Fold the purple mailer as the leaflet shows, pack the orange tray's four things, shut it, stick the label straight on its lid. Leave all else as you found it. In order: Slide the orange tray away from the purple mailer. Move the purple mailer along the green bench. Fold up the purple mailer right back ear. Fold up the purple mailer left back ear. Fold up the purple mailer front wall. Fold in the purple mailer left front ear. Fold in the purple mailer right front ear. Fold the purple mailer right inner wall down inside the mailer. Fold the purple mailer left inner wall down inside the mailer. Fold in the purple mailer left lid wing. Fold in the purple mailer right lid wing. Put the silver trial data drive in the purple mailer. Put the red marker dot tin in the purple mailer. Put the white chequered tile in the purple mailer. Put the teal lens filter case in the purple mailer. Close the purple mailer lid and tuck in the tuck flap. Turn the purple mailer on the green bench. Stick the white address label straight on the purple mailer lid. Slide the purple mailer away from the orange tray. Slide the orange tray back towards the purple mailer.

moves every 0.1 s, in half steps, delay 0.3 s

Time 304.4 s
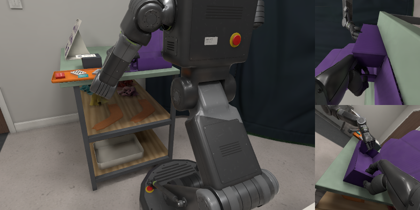C526 R519567571476597494406476478010t514538622i523561625m506564626r490543556l478542551e616518541 L463572555487562577416534458000t508462607i519450608m507454561r490457556l478458551e448567435

Ri499489495m501484491
Rt506525489i499489495m501484492
Ri499488495
R497502499498500504500
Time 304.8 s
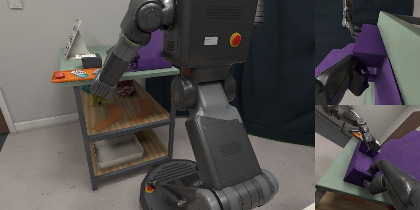C526 R519567571476597495406476478004t514539621i522557623m504560624r490543556l478542551e617519541 L463572555487562577416534458000t508462607i519450608m507454561r490457556l478458551e448567435

R499500498497500509500t506524489m499483491
R499498498495500515500
R500496500497500517500
R500494500497502517500
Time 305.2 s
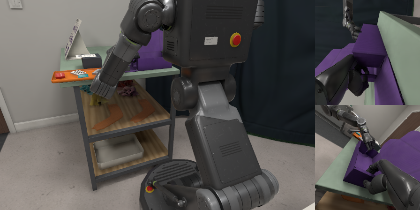C526 R519567572475597494406474478004t515540622i523557624m506560625r490543556l478542551e617519541 L463572555487562577416534458000t508462607i519450608m507454561r490457556l478458551e448567435

R501494502497502517500
R501494502496500512500t505523490m499482490
hold
Rt505522491i497485493m499481489
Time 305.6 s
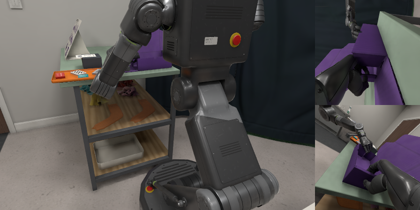C526 R520566571464593492409463479004t515540622i523557624m506561625r490543556l478542551e619523539 L463572555487562577416534458000t508462607i519450608m507454561r490457556l478458551e448567435

hold
hold
hold
hold
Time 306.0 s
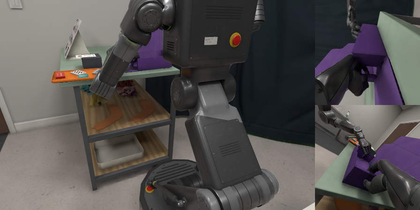C526 R520566571461592490411460479004t515540622i523558624m507561626r490543556l478542551e620525538 L463572555487562577416534458000t508462607i519450608m507454561r490457556l478458551e448567435

R500498500
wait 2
R497500499503500491500
R494502499506500480500
R492500498507502474500t504521490m498480488
R492502498507502474500
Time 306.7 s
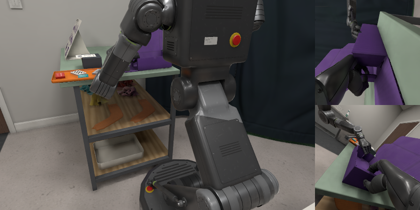C526 R520566571462592491410461479004t515540622i523558624m507561626r490543556l478542551e620525538 L463572555487562577416534458000t508462607i519450608m507454561r490457556l478458551e448567435

R492502498507500474500e475462516
R491504501506500472500t506524490i498488495m502482490
R491504501506502472500
R493504500505502475500
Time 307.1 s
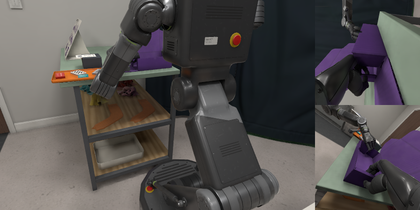C526 R519567571480598496405480477004t514538622i522556623m503559625r490543556l478542551e617519541 L463572555487562577416534458000t508462607i519450608m507454561r490457556l478458551e448567435

R496504498503500483500t505527488i499490495m495486492
hold
hold
hold
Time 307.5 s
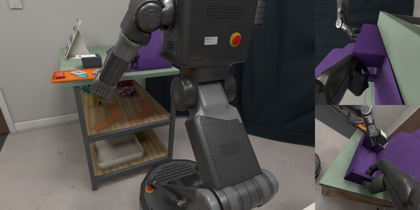C526 R519567571499600500403499477004t515537623i522554623m510557623r490543556l478542551e610511544 L463572555487562577416534458000t508462607i519450608m507454561r490457556l478458551e448566435

R498506501501500497500t506524490i498493497m499487494 L501516502t511482488i503513490
R496508501501500494500t505519493i499496498m499490495 L501514502t511485490i502510492
R496508501500500493500t505515495i499498499m499492496 L501510502t511487492i502508494
R496510501500500493500t504512496i500499500m500493497 L501508502t510489493i501507495
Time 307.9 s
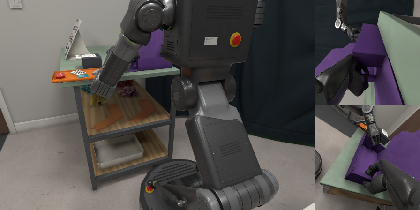C526 R519567571500600500403500477004t514537623i523554622m506557623r490543556l478542551e609511544 L463572555487562577416534458000t508462607i519450608m507454561r490457556l478458551e448566435

R497516499t504511497i500499500m500494498 Lt509490494i501506495
R498522501t504510497i499500500m500495498 Lt509491494i501505495
R500526500500502500500t503509497i500501500m499496498 Lt507491495i499504497
R500526500m500497499 Lt507492495i499503497
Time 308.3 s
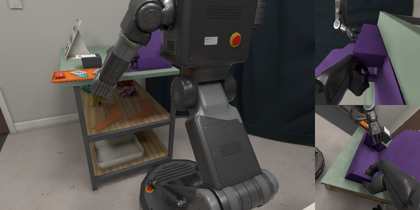C526 R518567571505600501403505477005t515535624i523555623m506557623r490543556l478542551e607509545 L463572555487562577416534458000t510462607i520450608m507454562r490457556l478458551e448566436

R502526499t502509497i501502501m500498499
Rt501511497i500502501m500499501 L501508502
R502524499496500498500 Lt505493496i500504497
Rm500499500
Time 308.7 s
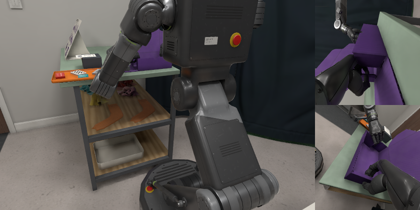C526 R518568571504600503403504477008t515533624i523556623m506556623r490544555l478542550e607510545 L463572555487563577416534458000t512462607i520449608m507454563r490457556l478458551e448566436

Lt504493496
Rt501511497
Rt501510497i500501500
Rt501509497i501502500m500501500
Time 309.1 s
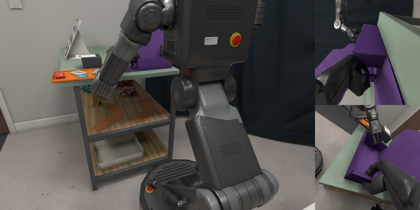C526 R518568571504600503403505477009t515533624i522557624m506556624r490544554l478542550e607510545 L463572555487563577416534458000t513462607i519449608m507454563r490457556l478458551e448566436

R503524498t501507498
Ri501502501
Rt500506499r500499502l501500501
R502524499m500500501
Rr500499503l501500502 Lt503494497
hold
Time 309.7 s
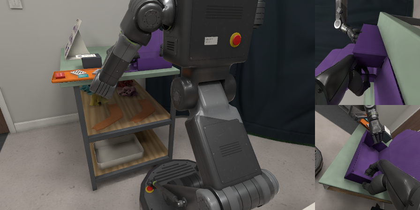C526 R518569571504600504403505477010t515533624i523559624m506557623r490543554l478542550e607510545 L463572555487563577416534458000t513462607i519449608m507454563r490457556l478458551e448566436

Rt501506498r500499504
Ri500501500m500501500l501499501
hold
Rt501505499
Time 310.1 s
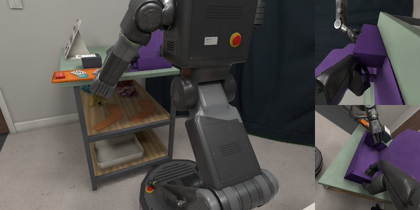C526 R518569571504600504403505477012t515532624i524560625m506558624r490543554l478542552e607510545 L463572555487563577416534458000t512462607i519449608m507454563r490457556l478458551e448566436

Rr500499504l500500501
Ri500501500m500501500r500499505
Rt500504499l501500502
R504524499r500499505
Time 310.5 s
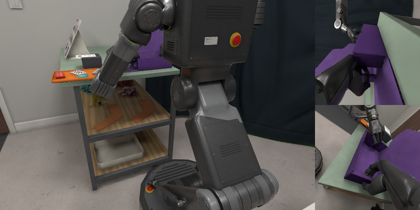C526 R518569571504600504403505477013t515531624i524561625m506558624r490542555l478541553e607510545 L463572555487563577416534458000t512462607i519449608m507454563r490457556l478458551e448566436

Rr500499505l501499502
Rr500499506
hold
hold
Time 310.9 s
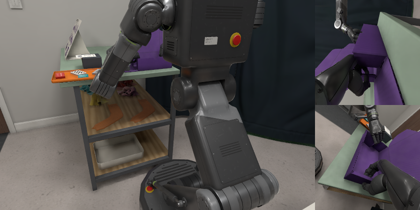C526 R517569571504600504403504477015t515531624i524562625m506559624r490542556l479541554e607510545 L463572555487563577416534458000t512462607i519449608m507454563r490457556l478458551e448566436

Rl500500501
hold
Rt500503499
Ri500501500m500501500r500500506l501500501
R506526498t500503500
hold
Rl500500501
Rr499500506
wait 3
Rr500499506l501500501
Rt501502499
hold
Rr500500504
Rt500499500i500503501m500504501
Rt500493500i500508501m500510501l500500501 Li501506496
Rt500489500i500511501m500513501l500500502
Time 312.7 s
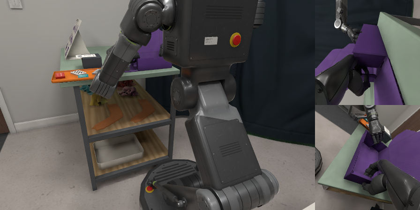C526 R517569571503600504403504477016t515531624i524563625m506560625r490540558l479539558e607510545 L463572555487563577416534458000t512462607i519449608m507454563r490457556l478458551e448566436

Rm500510500
Rr500500506
Rr500500507
Rr500500508
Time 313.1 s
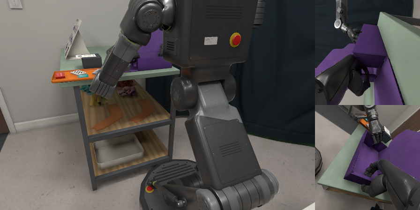C526 R517569571503600504403504477034t515523624i524572626m506571626r490541557l478539559e607510545 L463572555487563577416534458000t512462607i519449608m507454563r490457556l478458551e448566436

Rr500500509
Rr500500510
R507524500r500500510
R507502500r500500511
R507478500r500501511e499482503
R503456501r499502511
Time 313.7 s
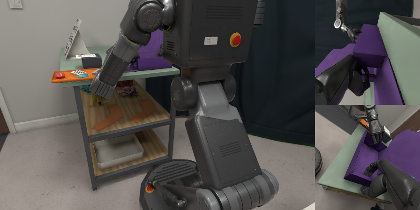C526 R517568571503600504403504477040t515519624i524574626m506574625r490540560l478539560e607510545 L463572555487563577416534458000t512462607i519449608m507454563r490457556l478458551e448566436

R500438500r499501503
R502432499r500500496
R502434496500504500500r500500496
R500454481501528502500
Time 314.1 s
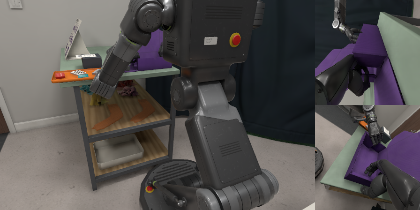C526 R518564571505600502403505477040t515519624i524574626m506574625r490540571l478539560e608507545 L463572555487563576416534458000t512463606i519449607m507454563r490457556l478458551e448566435

R497472466502554503500r500500498e545462492
R496482454501566504500e544460490
R493484452502568506500r500500498
R488492453502568506500r500500498e512492497
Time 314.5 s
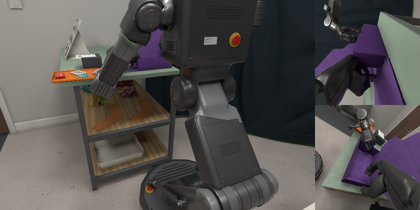C526 R518551570505600502401505486040t515519624i524574626m506574625r490540569l478539560e611501545 L463572555487563577416534458000t512463606i519449607m507454563r490457556l478458551e448566435

R483502456502568506500r500500499e492506503
R478510459502568506500
R474512464502568506500
R472518465502570506500
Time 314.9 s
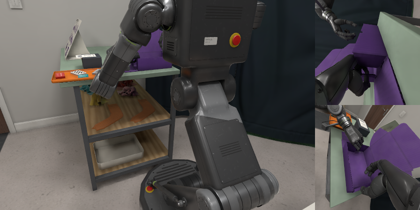C526 R517548560502600502406501533040t515519624i524574626m506574625r490540567l478539560e617495544 L463572555487563577416534458000t512463606i519449607m507454563r490457556l478458551e447567436

R472518468503566508500
R482510480503540505500
R495502492501516502500
hold
